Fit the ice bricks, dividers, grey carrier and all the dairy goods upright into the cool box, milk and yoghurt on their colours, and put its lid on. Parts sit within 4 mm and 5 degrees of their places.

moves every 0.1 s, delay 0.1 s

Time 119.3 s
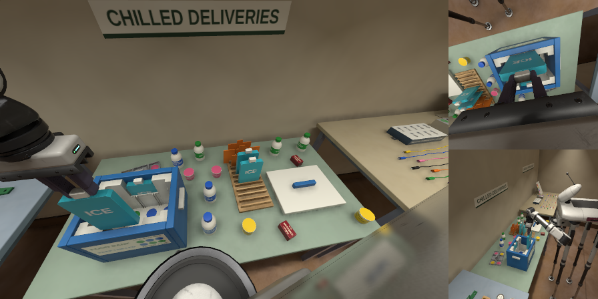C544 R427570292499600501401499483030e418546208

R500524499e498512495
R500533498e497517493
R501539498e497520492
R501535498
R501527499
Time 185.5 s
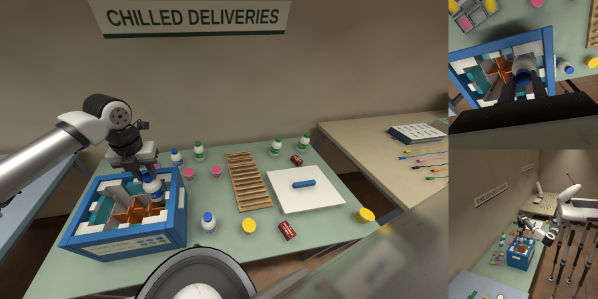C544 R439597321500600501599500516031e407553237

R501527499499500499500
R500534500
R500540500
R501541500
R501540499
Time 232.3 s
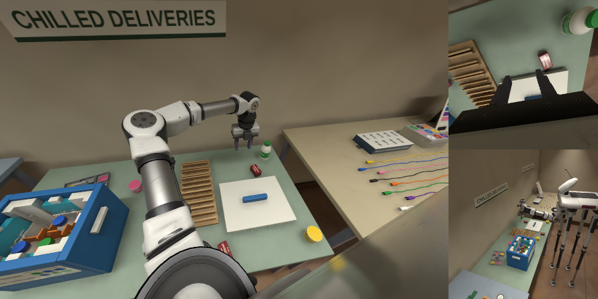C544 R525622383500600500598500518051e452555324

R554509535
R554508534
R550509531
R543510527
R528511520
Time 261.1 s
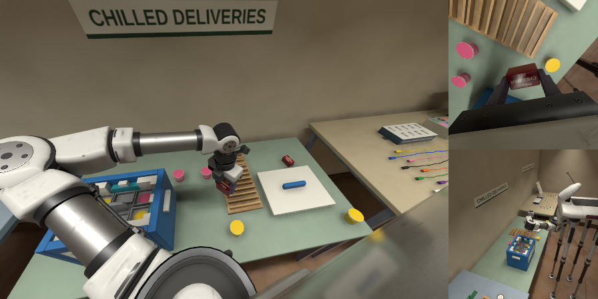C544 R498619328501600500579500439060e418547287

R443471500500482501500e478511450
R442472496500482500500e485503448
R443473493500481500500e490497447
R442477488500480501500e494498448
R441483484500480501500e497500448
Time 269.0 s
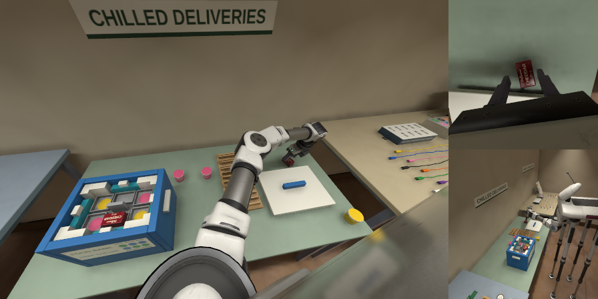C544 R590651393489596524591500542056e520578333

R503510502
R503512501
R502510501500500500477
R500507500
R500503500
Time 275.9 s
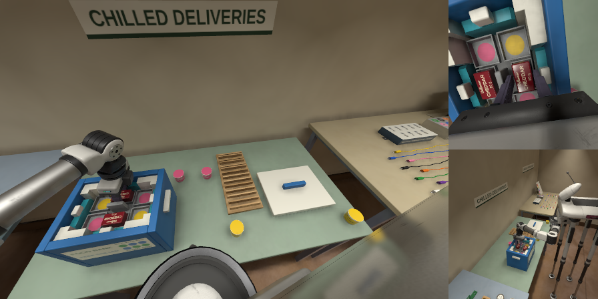C544 R410618317475597496483500599041e407556231

hold
R500491500
R500481500
R500471500
R502467502500500500532
R507472512500503499500
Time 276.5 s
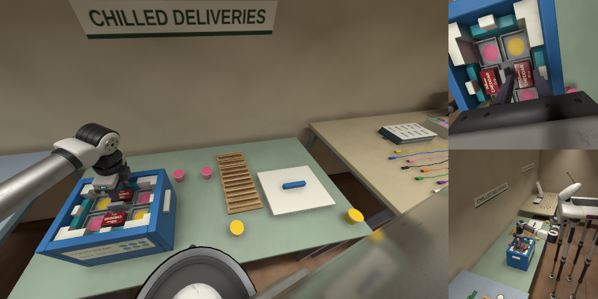C544 R410611317475597496483500599041e408552231

R513482523500507498500
R519492532500516497500
R523497537500526495500
R524501537499532494500e494515531
R523503535498534493500
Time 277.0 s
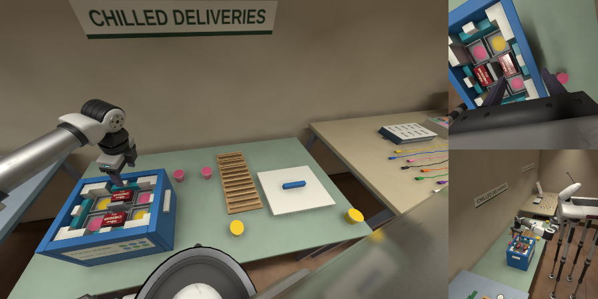C544 R418602330479598501506500600073e407550241

R523504534498534493500
R522503533498533493500
R521503532497532494500
R520506530496531495500
R519515527496528496500
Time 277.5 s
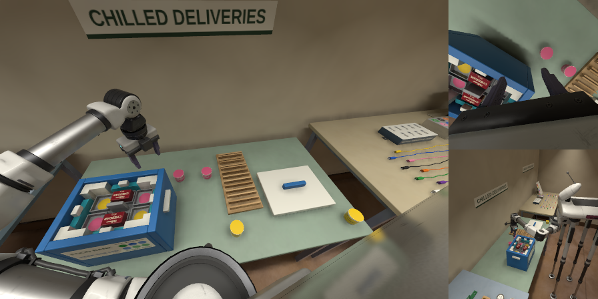C544 R430604348493600505562500578073e406557259

R517526525497525497500
R517539526497520498500
R517549526498515499500
R514557520499508499500
R508559512500503500500e503534515
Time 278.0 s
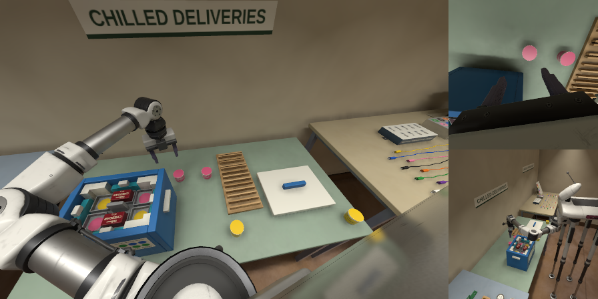C544 R439620362500600500589500546073e409567277

R504555506e501531507
R502549503
R501535501
R500521500
R500509500
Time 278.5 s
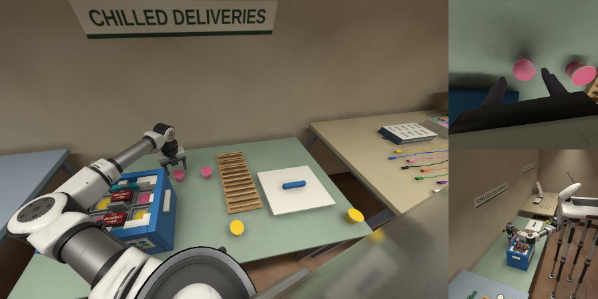C544 R442647366500600500590500544073e410581281

R500504500
hold
hold
hold
R501505500500501500500
R502510501
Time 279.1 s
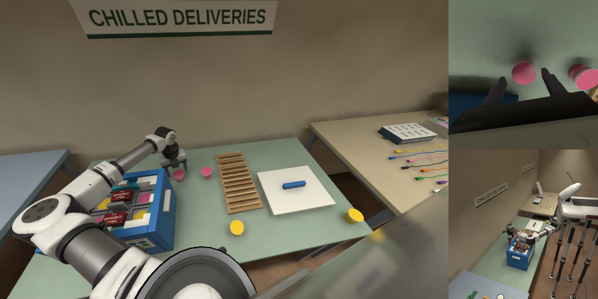C544 R442649366500600500590500544073e410582281

R501511501
R500508501500500500477
R500505500
R501503500
hold
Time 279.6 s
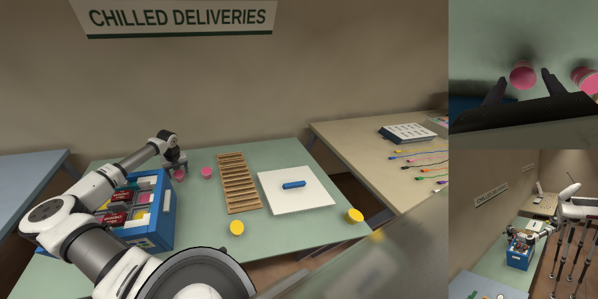C544 R442654366500600500590500543073e410584282

hold
hold
hold
hold
R499491500
R499479499
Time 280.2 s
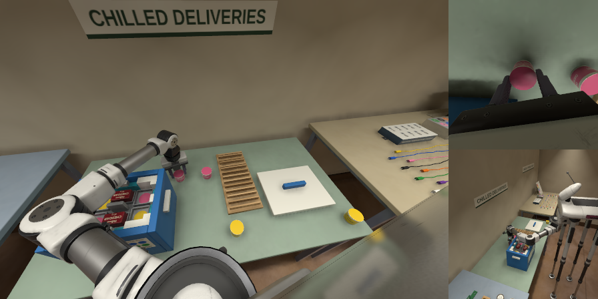C544 R442654366500600500590500543052e410584282

R498462496
R497449493
R496440489
R496437486
R495436483500502499500e497472484
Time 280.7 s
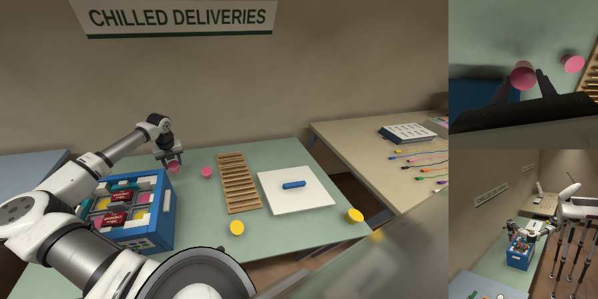C544 R441629363499600500590500543052e409573279

R494438481499503499500e497474481
R492442476499504500500e498475480
R490447471500506500500e499467471
R487460460500509500500e498468457
R484473450500511499500e496481448
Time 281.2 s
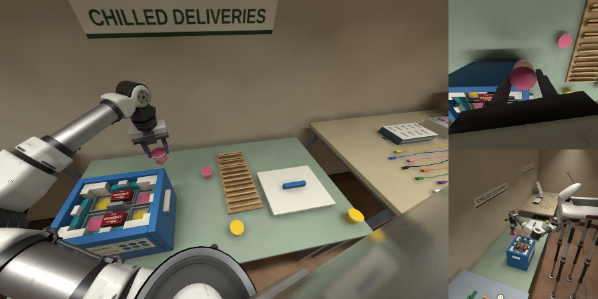C544 R437599349500600501594500535052e407558267

R482487444500512499500e495498443
R482496443500512499500e498502438
R485505451499509500500e503496445
R489513463499505500500e504500458
R494524479
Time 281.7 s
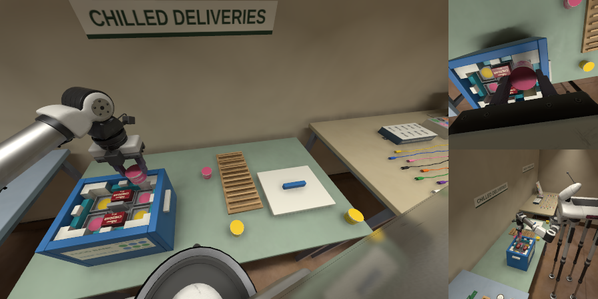C544 R429595322500600501598500517052e407553237

R497532492
R499528498
R500520500
R500511500
R500505500
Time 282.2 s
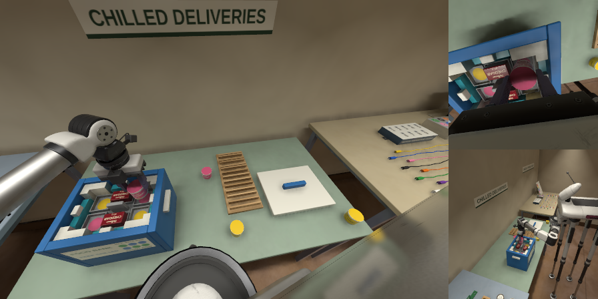C544 R427608319500600500599500517052e406558231

hold
R500500500
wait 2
R501507500
R501515500501500501500
R501517500
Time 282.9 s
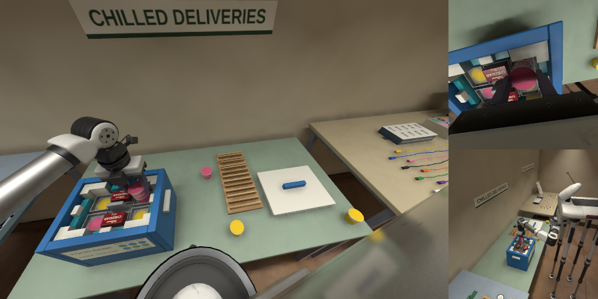C544 R427610319500600500599500517052e406559231

R500513499
R500508500
R500504500500500500508
R500501500
R500499500
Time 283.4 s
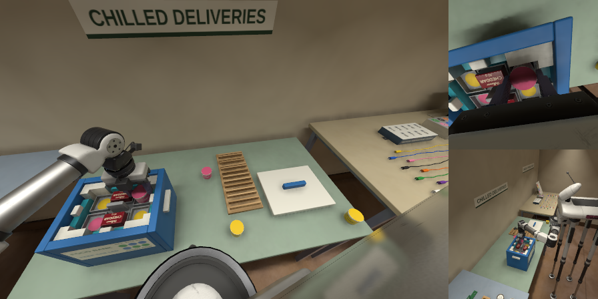C544 R428616319499600501599501517052e406562230

hold
hold
hold
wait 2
R500490500
R500480500500500500514
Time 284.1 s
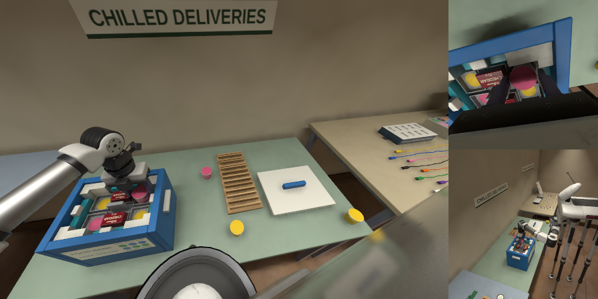C544 R428616319499600501599501517060e406562230

R502474502
R506474506
R516480517
R526487528
R536495538
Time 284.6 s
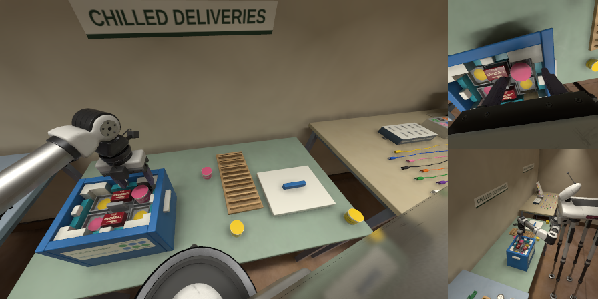C544 R431604322499600501599501517074e406555235

R542501544500499500500
R545506546
R543511545
R540522542500499500500
R536534538
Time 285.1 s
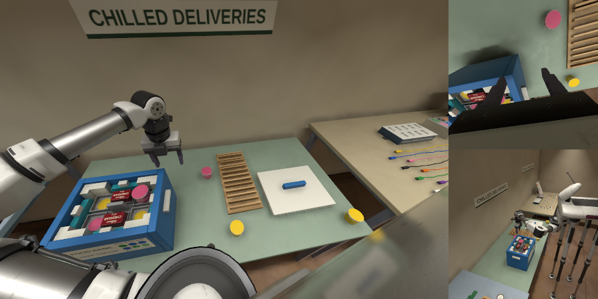C544 R452605344500600500598500518074e409551264

R531544533
R527551528e510527540
R525554526
R524554525
R521551522500500500500
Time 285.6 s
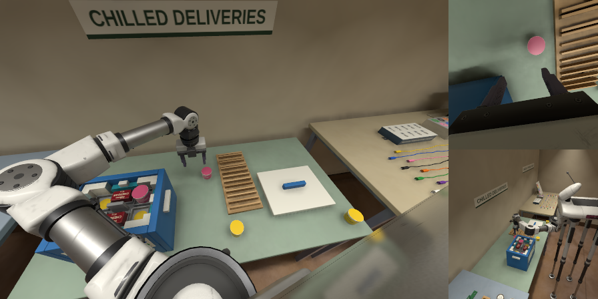C544 R469628361500600500598500518074e415561289

R518545518
R512533512
R506520506
R502510503
R500504501
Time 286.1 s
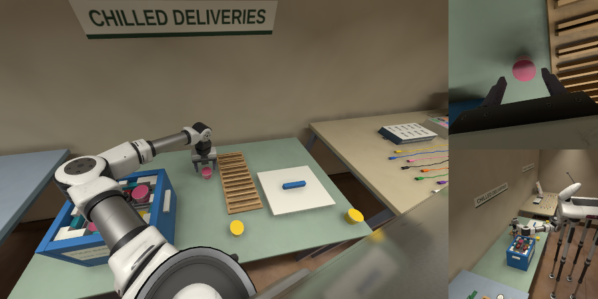C544 R477648370500600499598500519074e421572301

hold
R500500500
hold
hold
R500505501
R501510501
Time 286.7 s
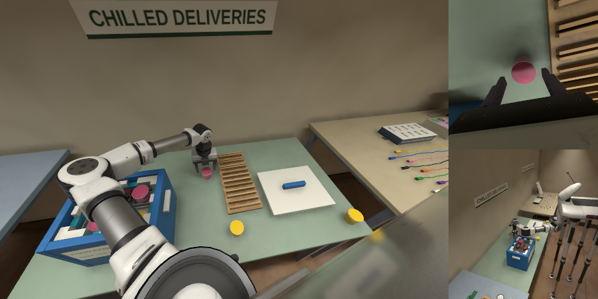C544 R477649370500600500598500519074e421572301

R501511501
R501509501500500500476
R501506500
hold
hold
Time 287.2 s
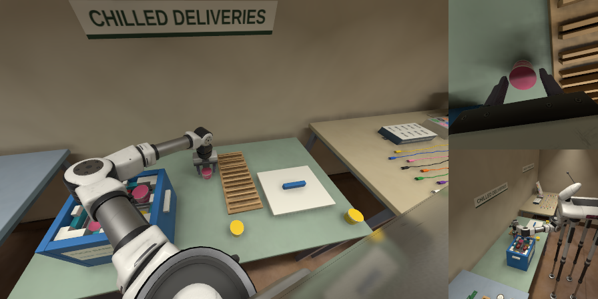C544 R477654371500600500598500519058e422575302

hold
hold
hold
R499491500
R497480498
R492467493
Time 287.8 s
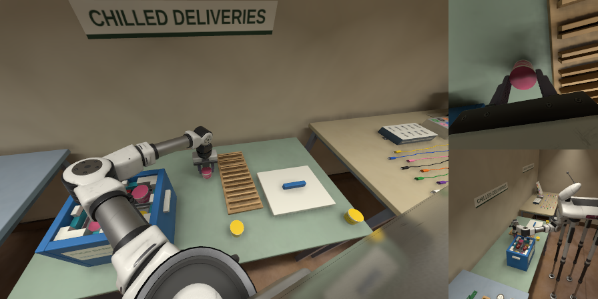C544 R477652370500600500598500519051e422574302

R486457487
R479450482
R476447479500500499500
R475447477e485478465
R475447476
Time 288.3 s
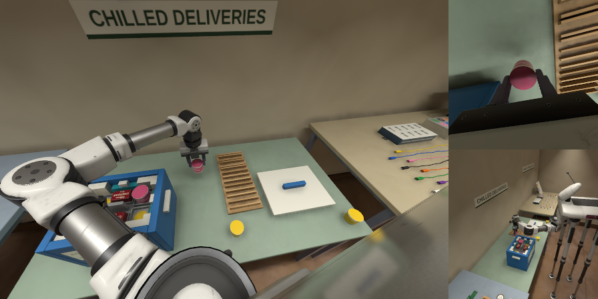C544 R468627362500600500598500519051e415562290

R474447476
R473448476
R470453473
R466460469
R460473463
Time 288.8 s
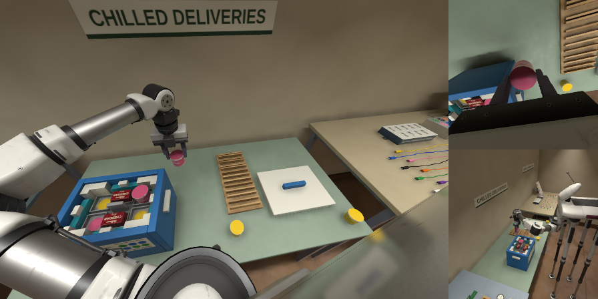C544 R453601348500600500598500518051e410550271

R457484460
R455493458500501500500
R454497457
R454498457e498515447
R454498457e502514451
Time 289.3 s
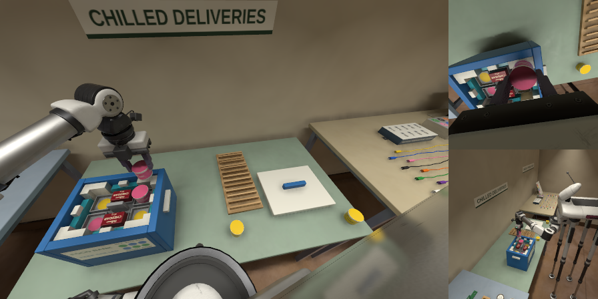C544 R430594326500600501598500517051e407550242

R454498458e508504451
R454499458e514493451
R455500458e514497457
R458503460
R466508469
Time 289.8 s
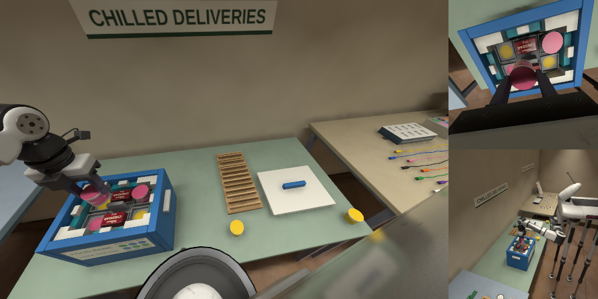C544 R406594304500600501598500517051e412552217

R476514479
R488524489
R496531496
R500528500500501500500
R501519500
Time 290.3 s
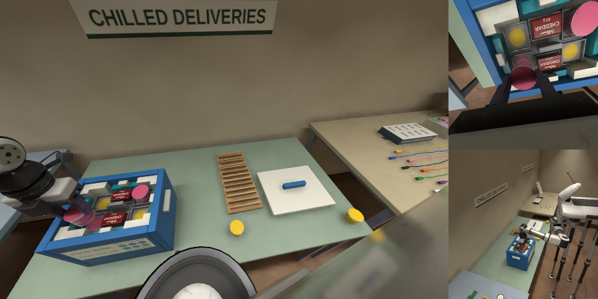C544 R397605296500600500599500517051e414560207

R501510500500500500500
R500504500
hold
hold
hold
R500507501
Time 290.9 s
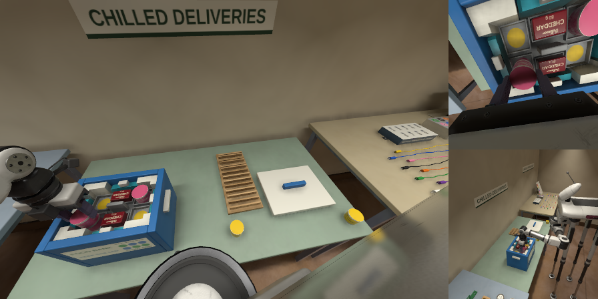C544 R397609296500600501599500517051e413562207

R499514501500500501500
R499516501
R500513500
R500508500
R500503500500500500508
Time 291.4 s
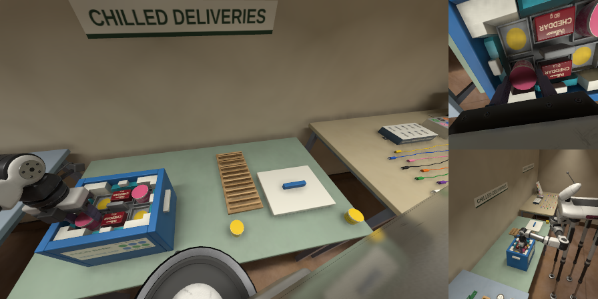C544 R397615296499600501599501517051e413565207

hold
hold
hold
hold
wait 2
R500490500
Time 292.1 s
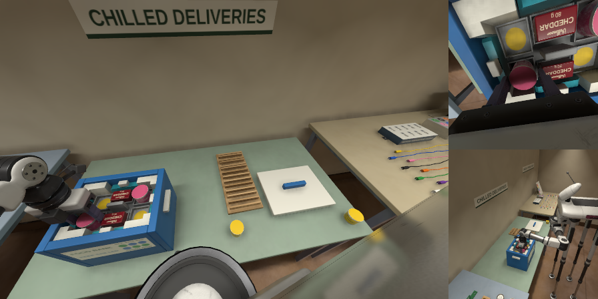C544 R397616296499600501599501517059e413565207

R500480500500500500514
R502473501
R506472503
R519478509
R534485516499500500500
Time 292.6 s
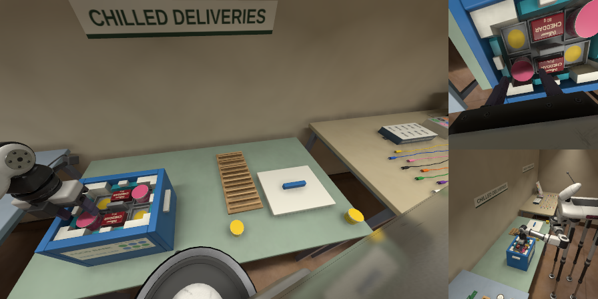C544 R398606297499600501599501517071e414560208

R548493520498502500500
R556499521497503499500
R561501519496504499500
R563501517495504499500
R563502513495505499500
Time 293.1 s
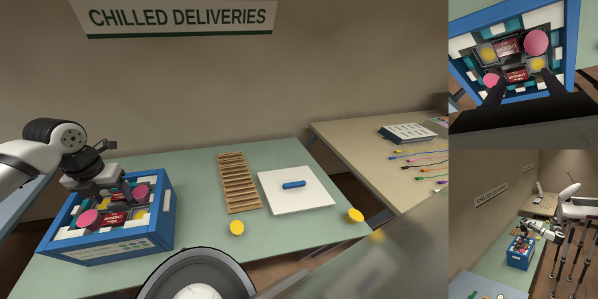C544 R423602306499600496599501513073e411553219

R563502510494505499500
R564504507494505499500
R564507505494505499500
R562515501495505499500e500494551
R559524498495505499500e496514556
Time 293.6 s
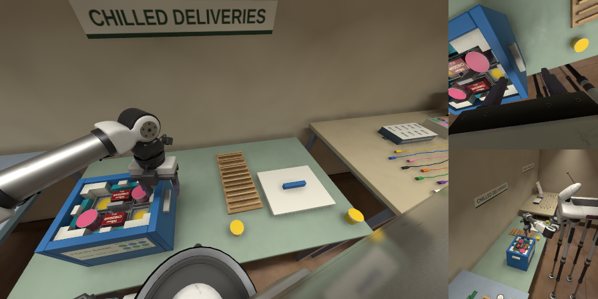C544 R457604311499599486600502504073e409544243

R555534496495504498500e499522559
R551540495496504499500e505518558
R548541493496504500500
R548541491497503499500
R548542490498503499500
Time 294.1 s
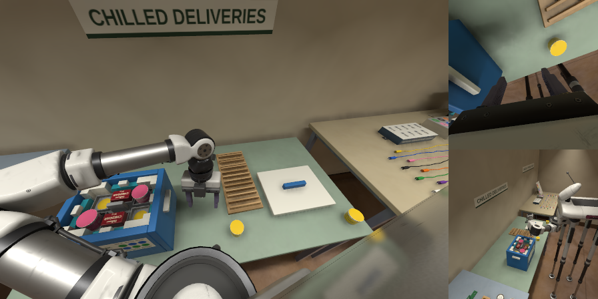C544 R485622309498597477600501496073e411551274

R547542489498502499500
R542539488
R535535489500501500500
R523526492500501500500
R513517496
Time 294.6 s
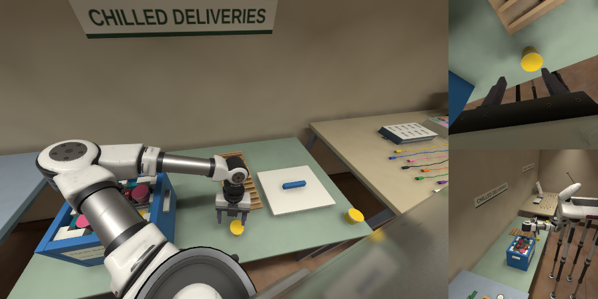C544 R508643303498596474600500493073e424560303

R505509499
R502504500
hold
R500500500
hold
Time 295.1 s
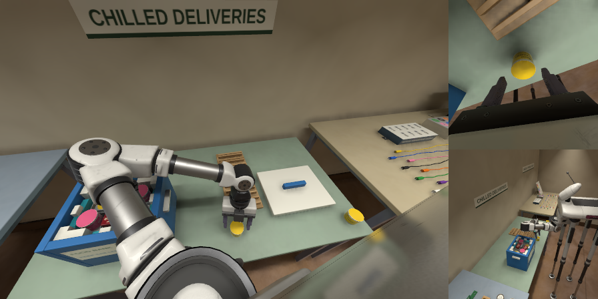C544 R512648302498596473600500492073e428563308

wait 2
R501506501
R502512501
R501514501
R500511501500500500477
R500507500
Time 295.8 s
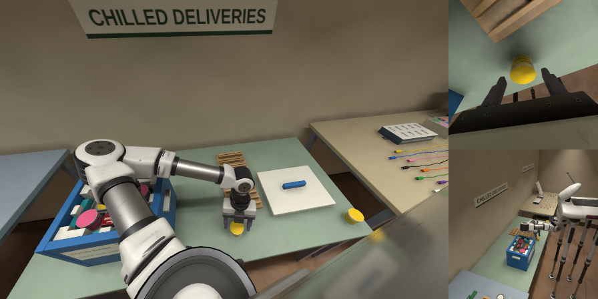C544 R512652302498596473600500492073e428566309

hold
R500501500
hold
R500500500500500500496
hold
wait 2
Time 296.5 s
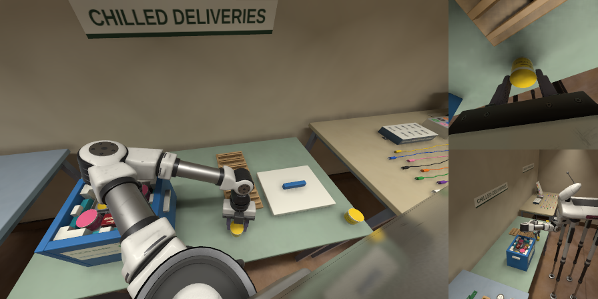C544 R512654302498596473600500492051e429567309

R499490500
R495479502e492490490
R484466505500499500500e482481476
R473458508e475473463
R462454509500498500500e471472450
